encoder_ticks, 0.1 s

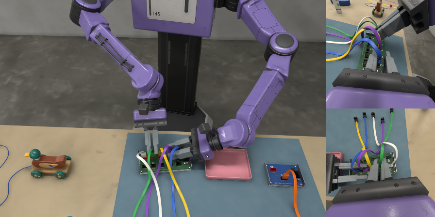R joints 96 4 67 68 54 52 48, 670 66 858, 62 21 -75, 32 -95 0, 10. L joints 73 40 87 63 143 56 -107, 643 122 829, 23 -88 -41, -97 -25 1, 23. Torso joints 676. Camera 1124 213 1531, -67 -17 -72, -24 97 -1
3144,2095,2805,2819,2664,2642,2593,10,2878,2504,3039,2766,3671,2687,830,23,676

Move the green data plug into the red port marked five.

3121,2081,2802,2787,2676,2633,2577,0,2875,2484,3027,2734,3662,2701,831,23,674
